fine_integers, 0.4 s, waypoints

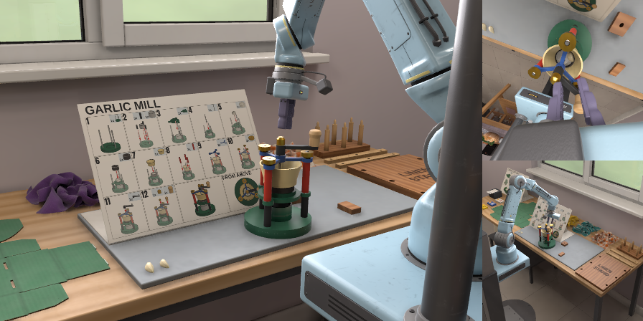R 496 25 999, -10 17 -98, 50 -84 -20, 21. Base. Camera -412 693 1252, 81 -50 -29, -52 -85 1
49628,2494,99940,-28404,-7764,761,2136,0,0,0

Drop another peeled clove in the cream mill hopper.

46520,17629,96581,-29982,-4677,282,2245,-1,12,1
